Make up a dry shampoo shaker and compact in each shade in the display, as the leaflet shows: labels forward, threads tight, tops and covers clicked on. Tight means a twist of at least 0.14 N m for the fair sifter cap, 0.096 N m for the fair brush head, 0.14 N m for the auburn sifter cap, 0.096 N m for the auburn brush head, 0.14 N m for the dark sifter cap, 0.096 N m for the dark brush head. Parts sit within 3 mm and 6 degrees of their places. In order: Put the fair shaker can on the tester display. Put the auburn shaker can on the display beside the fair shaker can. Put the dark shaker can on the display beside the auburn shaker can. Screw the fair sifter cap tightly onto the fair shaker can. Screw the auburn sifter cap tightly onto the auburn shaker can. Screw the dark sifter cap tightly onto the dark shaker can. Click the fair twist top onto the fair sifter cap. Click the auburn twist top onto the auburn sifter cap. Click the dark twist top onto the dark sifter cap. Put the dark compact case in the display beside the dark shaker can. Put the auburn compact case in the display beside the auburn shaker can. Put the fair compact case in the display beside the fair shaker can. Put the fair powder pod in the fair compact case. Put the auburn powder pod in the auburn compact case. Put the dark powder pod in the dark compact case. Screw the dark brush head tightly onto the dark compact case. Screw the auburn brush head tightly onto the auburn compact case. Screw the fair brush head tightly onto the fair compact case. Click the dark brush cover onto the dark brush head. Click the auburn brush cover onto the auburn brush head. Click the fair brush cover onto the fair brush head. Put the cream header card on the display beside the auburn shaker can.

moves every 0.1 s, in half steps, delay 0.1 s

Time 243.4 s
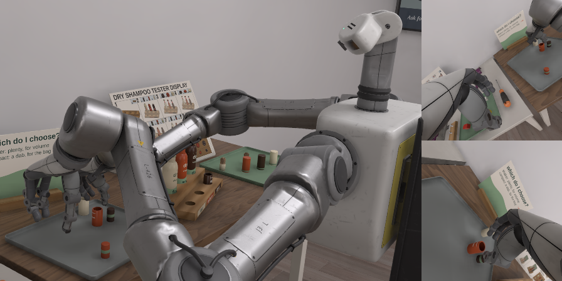C516 R438636588516593534420492559036t514524634i526577635m507578635r489543571e522578610 L438604486500600500582500442057t513486634i526413635m507413635r489457571e504589404

R507528506
R505534505
R503530503e498516489
R503520503e496510489
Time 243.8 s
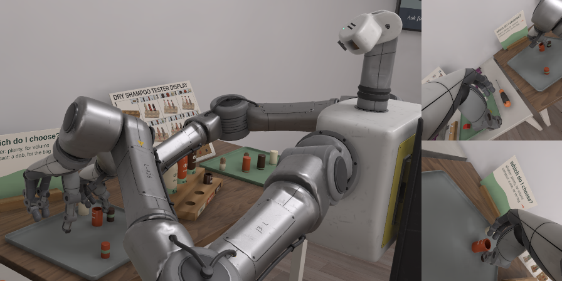C516 R439642589516593534420492560036t514524634i526577635m507578635r489543571e523581611 L438604486500600500582500442057t513486634i526413635m507413635r489457571e504589404

R504508501e499504494
R504502501
hold
hold
hold
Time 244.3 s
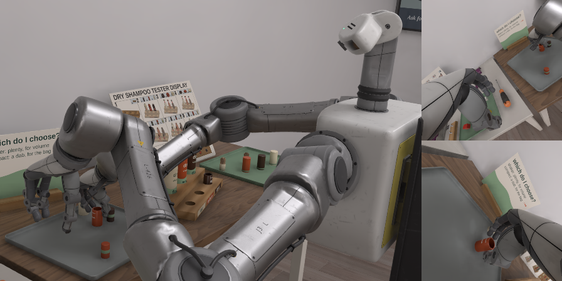C516 R439644589516593534420492560036t514524634i526577635m507578635r489543571e523582610 L438604486500600500582500442057t513486634i526413635m507413635r489457571e504589404

R504500501502500500500m500499500
R504502501t500503500i500496500m500495500
Rt501507501i500493501m500492501
Rt502510501i500490501m500490501
Rt501509501i500496500m500495500
